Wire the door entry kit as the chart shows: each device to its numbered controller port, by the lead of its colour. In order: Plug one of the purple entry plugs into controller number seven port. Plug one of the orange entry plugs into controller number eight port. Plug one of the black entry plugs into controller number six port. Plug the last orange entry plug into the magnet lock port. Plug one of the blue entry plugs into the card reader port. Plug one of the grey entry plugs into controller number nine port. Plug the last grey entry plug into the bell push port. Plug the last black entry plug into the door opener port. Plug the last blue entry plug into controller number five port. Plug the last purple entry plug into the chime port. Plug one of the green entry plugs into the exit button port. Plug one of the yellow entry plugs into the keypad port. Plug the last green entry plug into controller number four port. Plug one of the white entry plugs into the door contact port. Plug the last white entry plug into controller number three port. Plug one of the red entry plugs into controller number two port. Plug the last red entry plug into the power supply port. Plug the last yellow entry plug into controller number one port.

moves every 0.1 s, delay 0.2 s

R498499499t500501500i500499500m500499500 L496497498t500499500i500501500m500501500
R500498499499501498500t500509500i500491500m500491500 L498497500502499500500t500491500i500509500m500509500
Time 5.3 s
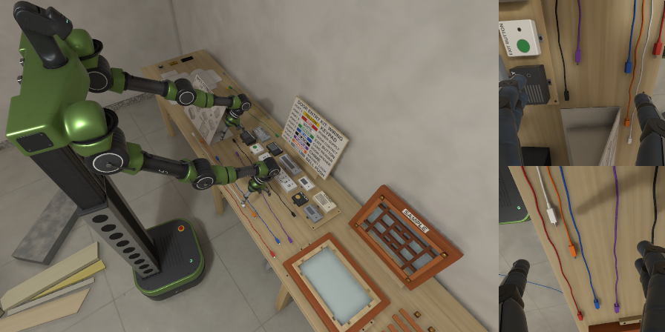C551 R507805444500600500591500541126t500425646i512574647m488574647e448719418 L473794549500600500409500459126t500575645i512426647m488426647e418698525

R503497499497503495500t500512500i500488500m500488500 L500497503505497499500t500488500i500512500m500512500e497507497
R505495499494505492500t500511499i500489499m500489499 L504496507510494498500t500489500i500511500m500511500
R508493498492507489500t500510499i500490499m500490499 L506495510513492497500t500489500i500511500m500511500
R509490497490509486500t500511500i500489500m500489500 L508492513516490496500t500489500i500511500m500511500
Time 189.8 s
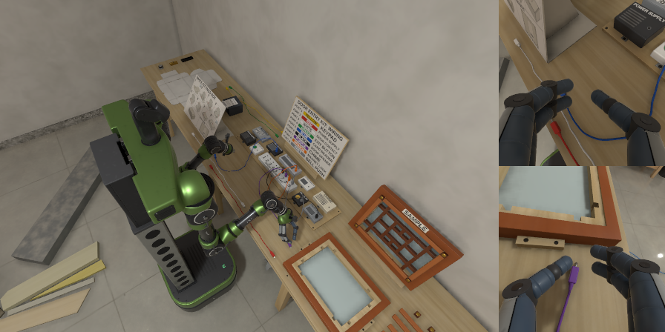C551 R550818392525564428422470446022t500480645i512519646m488519646e453810383 L457804531487572568595529488022t500520646i512481647m488481647e382809472

L466525521507498501500
L472524517507499499500
L481523511506499498500
L488521506
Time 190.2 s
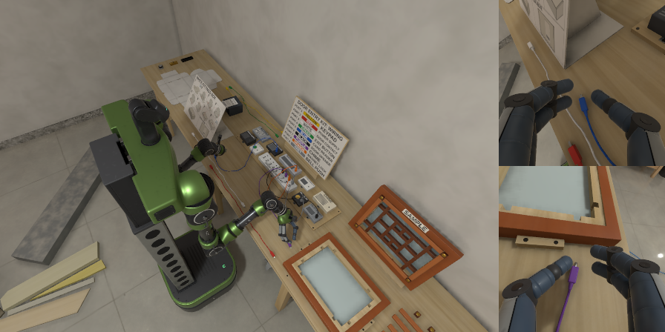C551 R550818392525564428422470446022t500480645i512519646m488519646e453810383 L445812539484567573595531493022t500520646i512481647m488481647e368806463

L494515503
L497508501501500499500
hold
hold
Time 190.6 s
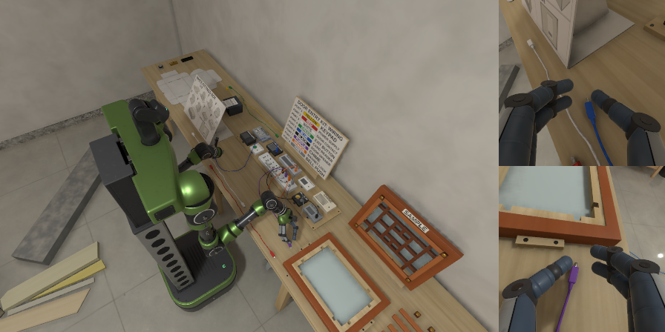C551 R550818392525564428422470446022t500480645i512519646m488519646e453810383 L442818540484564575595530494022t500520646i512481647m488481647e363804459

hold
L501510496500499500500
L502521493500498500500
L502529492
L502530492500498500500
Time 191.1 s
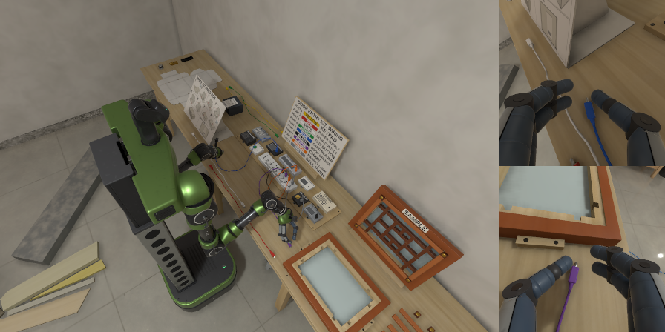C551 R550818392525564428422470446022t500480645i512519646m488519646e453810383 L442820540484564575595530495022t500520646i512481647m488481647e362804459

L501526494
L500520496
L500512498
L500506499
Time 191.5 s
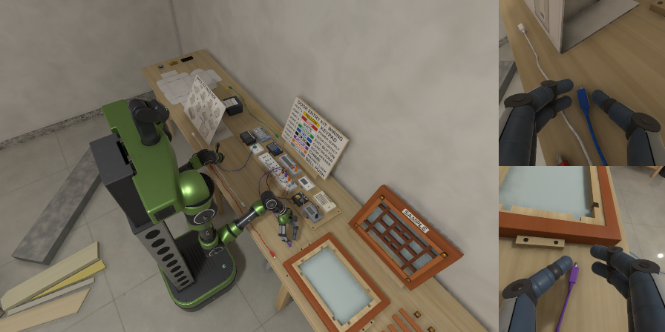C551 R550818392525564428422470446022t500480645i512519646m488519646e453810383 L443829538482564575595530497022t500520646i512481647m488481647e360803460

hold
hold
Lt500502501
Lt500503501
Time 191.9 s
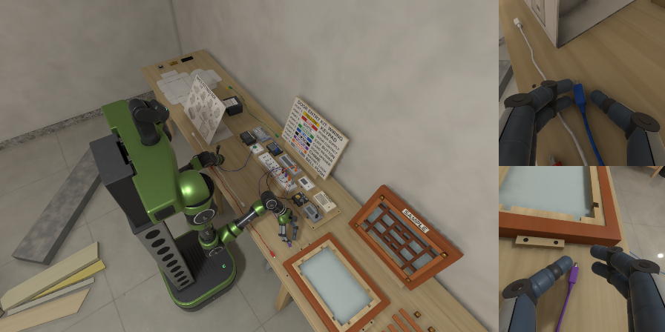C551 R550818392525564428422470446022t500480645i512519646m488519646e453810383 L444831538483564575596529497020t500518645i512481647m488481647e359803460

Lt500496501i500505500m500505500
hold
Lt500495500i500505500m500505500
Lt500495500i500505500m500505500
Lt500495500i500505500m500505500
Lt500501500i500505500m500501500
